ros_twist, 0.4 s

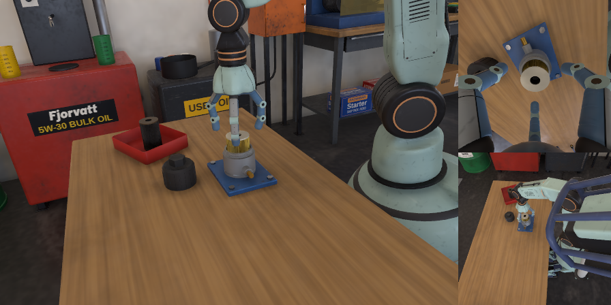R 279 -175 121, 1 -1 -100, -54 84 -1, 96, tips 0 -57 147, 49 28 147, -48 28 147. Base. Camera 575 506 427, -33 -83 -44, -91 41 -8

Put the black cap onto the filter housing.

twist: {linear: {x: 0.141, y: -0.046, z: 0.035}, angular: {x: 0.01, y: 0.00, z: -0.02}}
gripper: {position: 0.106}
thumb: {thumb_x: 0.000, thumb_y: 0.000, thumb_z: 0.000}
index: {index_x: 0.000, index_y: 0.000, index_z: 0.000}
middle: {middle_x: 0.000, middle_y: 0.000, middle_z: 0.000}
cmd_vel: {linear: {x: 0.000, y: 0.000}, angular: {z: 0.000}}
